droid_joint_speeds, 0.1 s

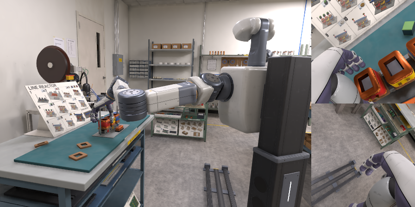R joints 100 81 -69 118 84 -88 37, 468 -368 1125, 0 -1 -100, 100 0 0, 66, tips 15 6 125, 24 87 126, 6 87 126, -9 40 66, -21 39 60. L joints 125 106 -118 107 52 -80 63, 403 636 947, 2 -3 -100, -52 -86 1, 73, tips 15 -2 124, 21 -90 125, 4 -90 125, -12 -90 122, -28 -91 109. Torso joints 650. Base. Camera -637 689 1223, 93 -31 -18, -31 -95 2

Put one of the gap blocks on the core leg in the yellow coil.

[0.00, -0.01, 0.00, 0.00, 0.00, 0.00, 0.00, 0.31, 0.000, 0.000, 0.000, 0.000, 0.000, 0.000, 0.000, 0.000, 0.000, 0.000, 0.000, 0.000, 0.000, 0.000, 0.000, 0.05, -0.09, 0.26, -0.05, 0.17, -0.21, -0.22, 0.26, 0.000, 0.000, 0.000, 0.000, 0.000, 0.000, 0.000, 0.000, 0.000, 0.000, 0.000, 0.000, 0.000, 0.000, 0.000, 0.001, 0.000, 0.000, 0.00]
